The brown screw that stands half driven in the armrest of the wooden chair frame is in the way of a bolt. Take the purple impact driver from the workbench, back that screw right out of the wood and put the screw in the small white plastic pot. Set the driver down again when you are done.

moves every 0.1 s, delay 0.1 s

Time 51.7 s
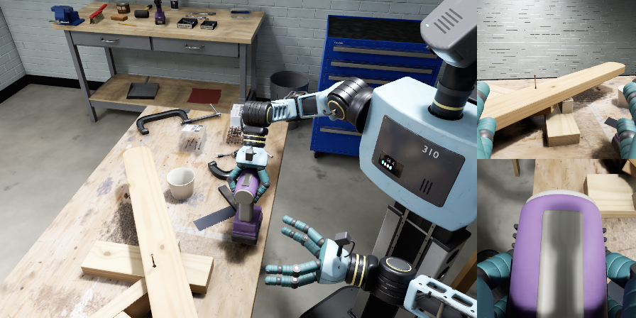C538 R505664427487581442402497518031t519478630i519526630m481521630r481477630e549650519 L521646369406500533533500594112t519566631i519434631m481434631r481566631e628627301

hold
R502500501501500500500t500519493m500469485r500526490 L502499499
R501505501502499500500
R501508502503499500500
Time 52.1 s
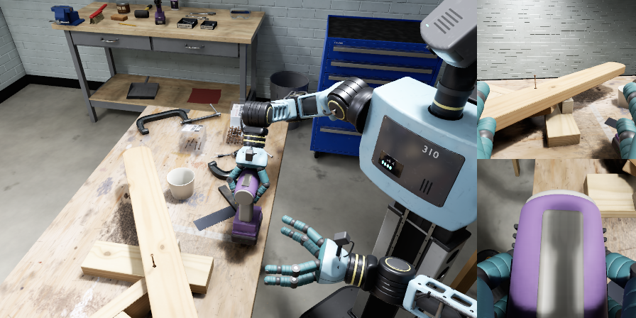C538 R505665427488581443402497517031t519478630i519526630m481521630r481477630e549649519 L520646369406500533533500594112t519566631i519434631m481434631r481566631e628627301

R500508502
R501506502502499500500
R501503501
R502500501
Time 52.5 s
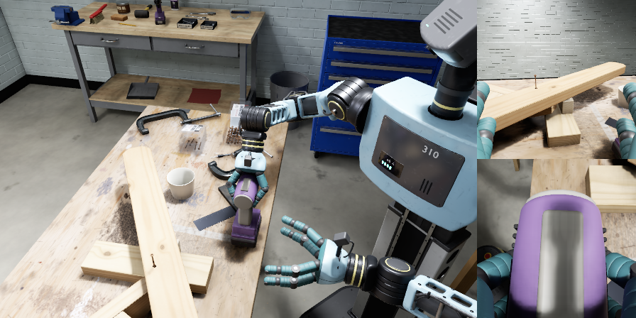C538 R504668427488582444401497516031t519478630i519526630m481521630r481477630e549649519 L520646369406500533533500594112t519566631i519434631m481434631r481566631e628627301

R501500501501500500500
R501499502
hold
R501499502
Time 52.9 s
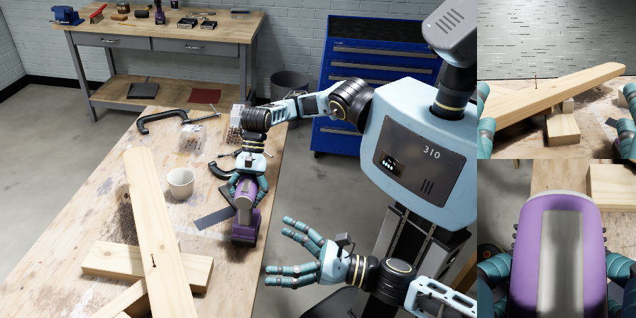C538 R504669427488583445401497516031t519478630i519526630m481521630r481477630e549649519 L520646368406500533533500594112t519566631i519434631m481434631r481566631e628627301

hold
R502501501501500500500t500510497i500483495m500483494r500514496
R502500501t500499500i500499500m500499500r500499500
R503499501t500498500i500502500m500502500r500498500
R504498501t500496500i500503500m500504500r500496500
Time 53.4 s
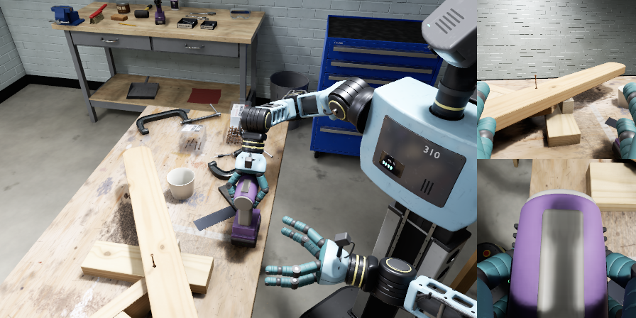C538 R504669427488583446401496516035t519476631i519528630m481523630r481476630e548648519 L521646368406500533533500594112t519566631i519434631m481434631r481566631e628627301

R504497501t500490500i500510500m500511500r500490500
Rt500475500i500524500m500526500r500476500
R503498500i500528499m500531499r500478500
R502498500t500486500i500514500m500518500r500485500
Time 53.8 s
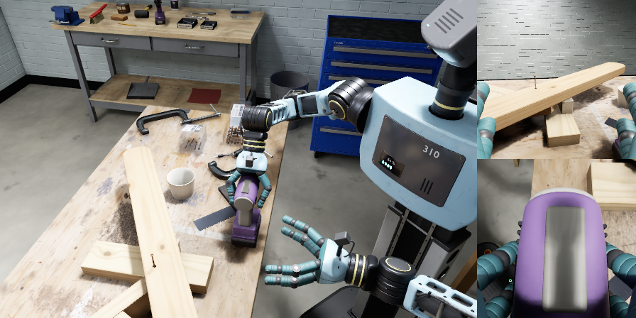C538 R505668427488583446401496516078t519454631i519548631m481545631r481457631e548648519 L521646369406500533533500594112t519566631i519434631m481434631r481566631e628627301

R501498500i500502500m500505500
hold
R501498500
R501497500i500498500
R501496500
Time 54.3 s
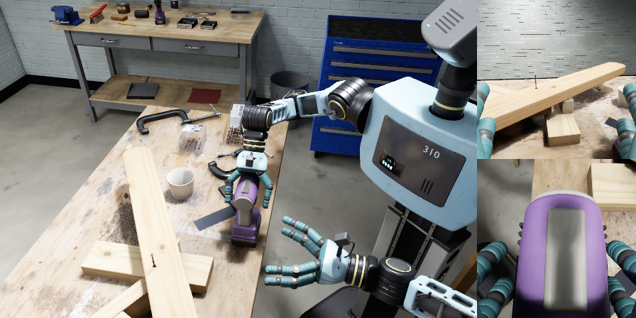C538 R505668427488583446401497516085t519450631i519551631m481550631r481451631e548648519 L521646369406500533533500594112t519566631i519434631m481434631r481566631e628627301

R501496500
R500490498502501499500
R499479493505501498500
R498471489508502497500
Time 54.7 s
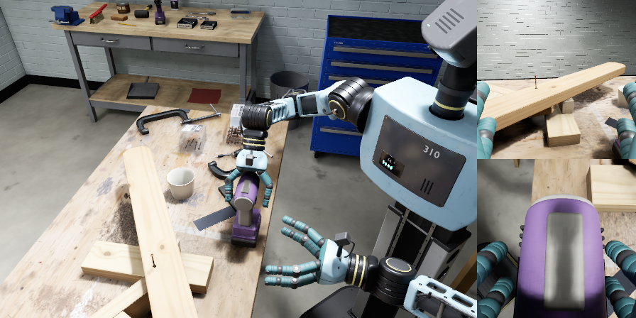C538 R505666427488584447401497517084t519450631i519550631m481550631r481451631e544645518 L521646369406500533533500594112t519566631i519434631m481434631r481566631e628627301

R497467488509502497500
R496468490509503497500
R495468492509503497500e465469482
R493462490509504496500e462498462
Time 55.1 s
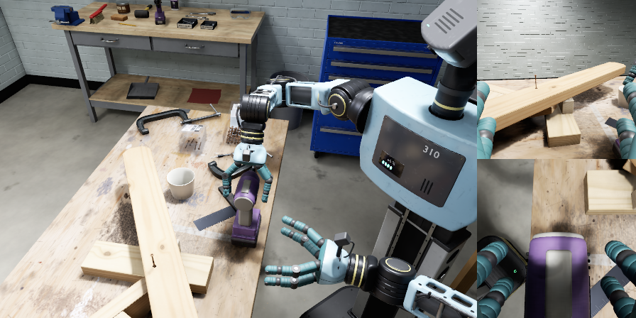C538 R504656423490589456402498519084t519450631i519550631m481550631r481451631e529629516 L520646369406500533533500594112t519566631i519434631m481434631r481566631e628627301

R492456487510503496500e458509447
R494463488508501498500e466505454
Re481499473
hold
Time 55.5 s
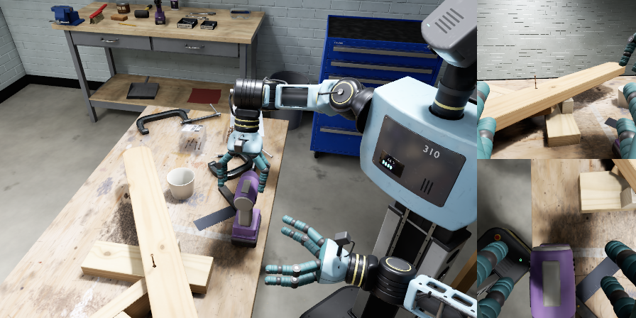C538 R501644420493594466402501522084t519450631i519550631m481550631r481451631e519631502 L520646369406500533533500594112t519566631i519434631m481434631r481566631e628627301

R502496500
hold
hold
R485498487498506501500t500511500i500488500m500489500r500511500
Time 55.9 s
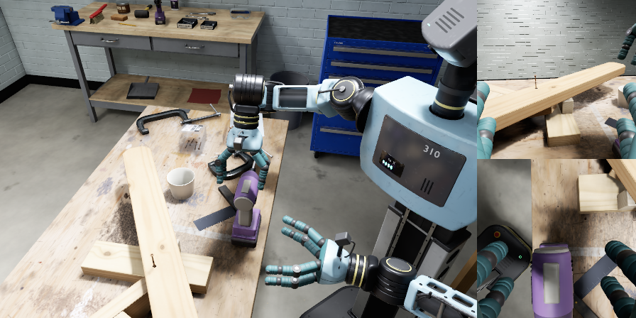C538 R501642419493594466402500522084t519450631i519550631m481550631r481451631e518631501 L521646369406500533533500594112t519566631i519434631m481434631r481566631e628627301

R470497474495512503500t500512500i500487500m500488500r500512500
R459497463493516504500t500512500i500487500m500488500r500512500
R455498459492517505500t500512500i500488500m500488500r500512500
R454501459492518506500t500512500i500488500m500488500r500512500
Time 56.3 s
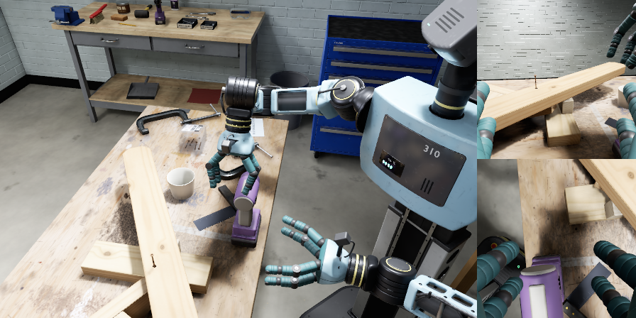C538 R491642411486592463406499533058t519463631i519537631m481538631r481462631e514633492 L520646369406500533533500594112t519566631i519434631m481434631r481566631e628627301

R454503459491518506500t500507500i500493500m500492500r500507500
R454507460491518506500t500506498i500490498m500490498r500510498
R454511460491518506500t500503500i500496500m500496500r500504500
R454513460491519507500t500507499i500491498m500491498r500510498
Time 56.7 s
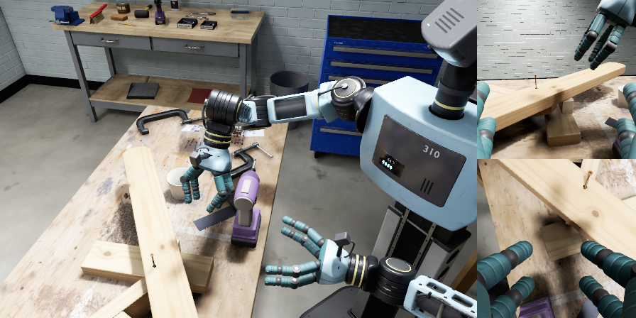C538 R475643398474588459414499552036t519474630i519526630m481527630r481474630e511636480 L521646369406500533533500594112t519566631i519434631m481434631r481566631e628627301

R455515461491519507500t500514496i500481494m500480494r500520494
R456514462491518507500t500499501i500502501m500501501r500499501
R460514465492516506500
R473509476494511505500t500492502i500510503m500510503r500489503
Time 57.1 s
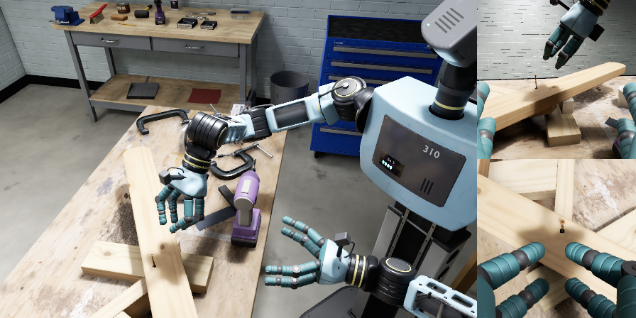C538 R461648386462583458425499567016t519482629i519515628m481515628r481486628e510637471 L521646369406500533533500594112t519566631i519434631m481434631r481566631e628627301

R486504487
R496501496
R500500500499501501500
hold
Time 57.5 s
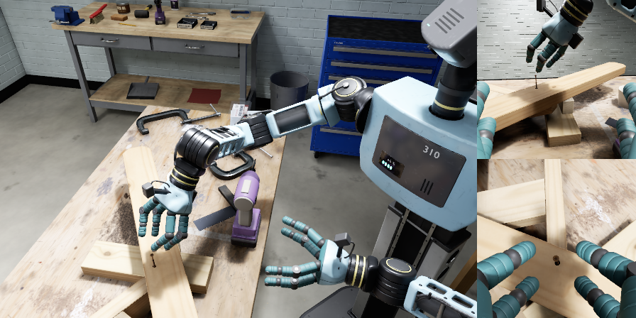C538 R454650380455579458432500573034t519474631i519525631m481525631r481475631e511638465 L521646368406500533533500594112t519566631i519434631m481434631r481566631e628627301

hold
R497506497t500505500i500496500m500495500r500505500
R493512494e500500495
R491517492t500505500i500496500m500495500r500505500
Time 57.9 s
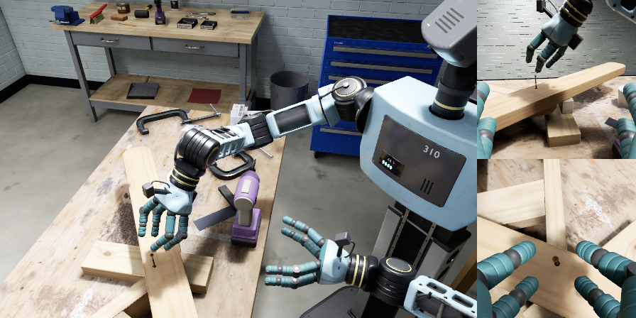C538 R453651379455579458432500574030t519477631i519523631m481523631r481477631e511638464 L521646369406500533533500594112t519566631i519434631m481434631r481566631e628627301

R491517491t500505500i500496500m500495500r500505500
R493515492t500501500i500499500m500499500r500501500
R494513493t500506498i500491497m500490497r500510497
R495511495t500501500i500498500m500499500r500501500
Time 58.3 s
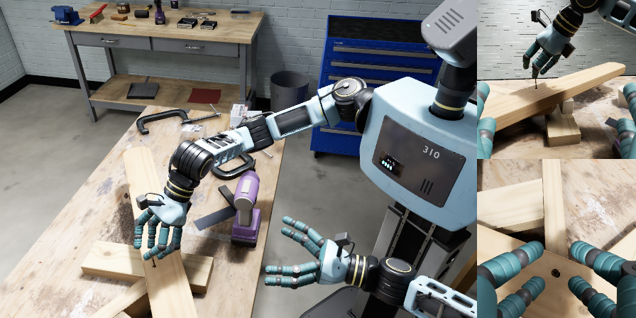C538 R450657376455579459432500574022t519481631i519520631m481518631r481481631e511639462 L521646369406500533533500594112t519566631i519434631m481434631r481566631e628627301

R497508496t500505499i500493498m500492498r500508498
R498505498t500498501i500503501m500502501r500498501
Rt500499501i500502501m500503501r500497501
Rt500498501
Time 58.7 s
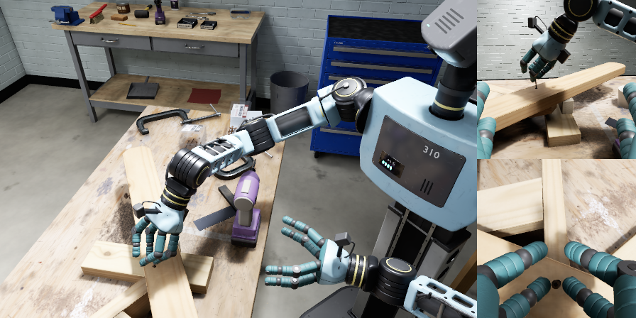C538 R449660375455579458432500574013t519485630i519515629m481513630r481487630e511639461 L521646369406500533533500594112t519566631i519434631m481434631r481566631e628627301

Ri500501501
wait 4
R500500501
R499501501
hold
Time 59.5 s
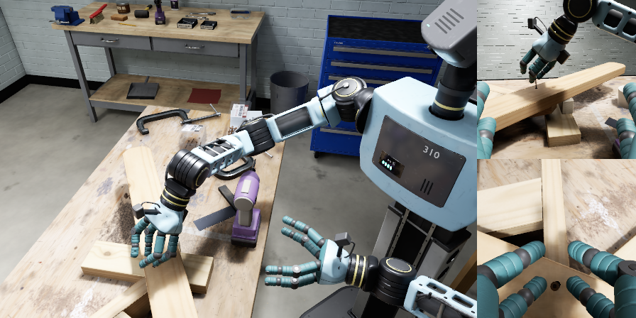C538 R448660375455579458432500574018t519483631i519518631m481517631r481483631e511640461 L521646369406500533533500594112t519566631i519434631m481434631r481566631e628627301

hold
hold
R502498500t500504500i500497500m500497500r500503500
R504497500t500505500i500495500m500495500r500505500
Rt500505500
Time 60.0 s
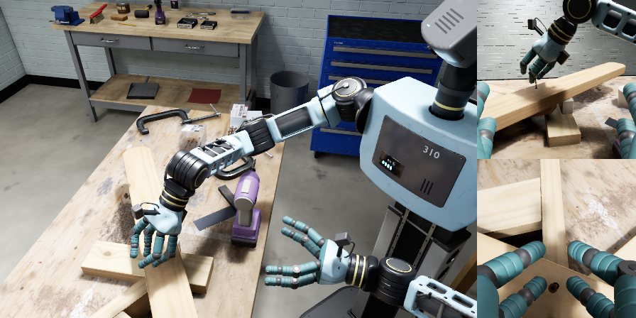C538 R448660375455579458432500574017t519484631i519517631m481517631r481483631e511640460 L521646369406500533533500594112t519566631i519434631m481434631r481566631e628627301

Rt500505500i500495500m500495500r500505500
Rt500505500i500495500m500495500r500505500
Rt500505500i500495500m500495500r500505500
Rt500505500i500495500m500495500r500505500
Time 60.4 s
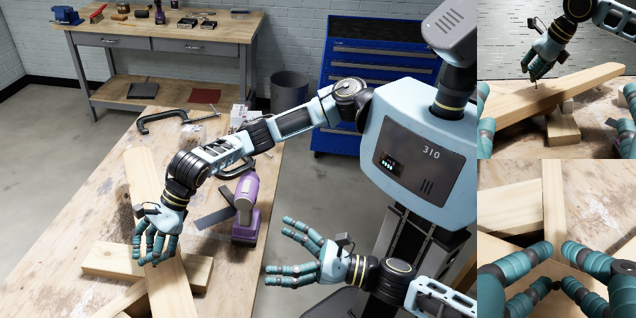C538 R449660375455579458432500574003t519491631i519510631m481510631r481490631e511640460 L521646369406500533533500594112t519566631i519434631m481434631r481566631e628627301

Rt500504500i500495500m500498500r500502500
Rt500501499i500498499m500498499r500502499
Rt500504498i500494497m500493497r500507497
Rt500503498i500496497m500495497r500505497
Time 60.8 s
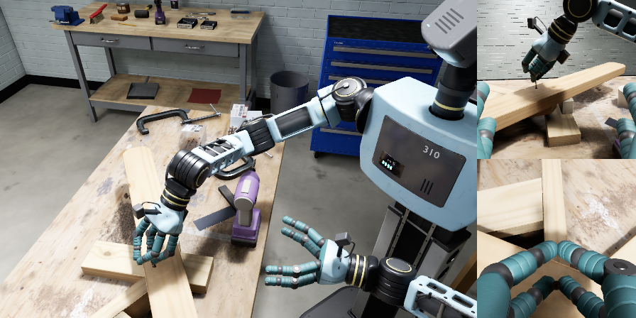C538 R449660375455579458432500574000t519494631i519508631m481509631r481491631e511640460 L521646369406500533533500594112t519566631i519434631m481434631r481566631e628627301

Ri500496498m500495498r500505498
Rt500502499
hold
R502498501
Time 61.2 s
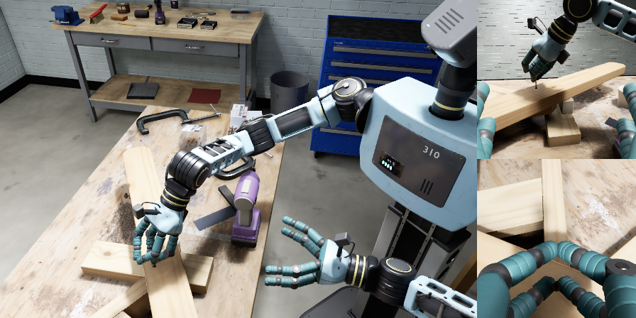C538 R449660375455579458432500574000t519494631i519507631m481508631r481492631e511640460 L521646369406500533533500594112t519566631i519434631m481434631r481566631e628627301

R501497501
R501495500
R501493500
R501492500
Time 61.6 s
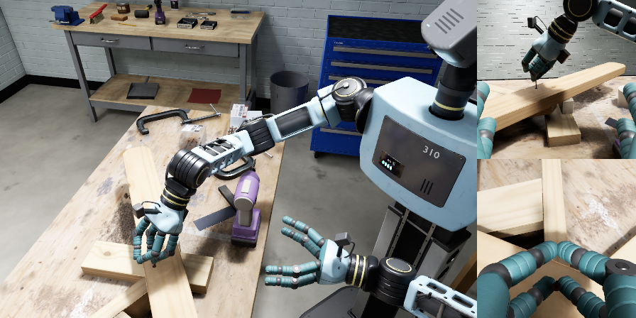C538 R449659375455579458432500574000t519494631i519507631m481508631r481492631e511639460 L521646369406500533533500594112t519566631i519434631m481434631r481566631e628627301

R501490500
R501491501
hold
R502497501
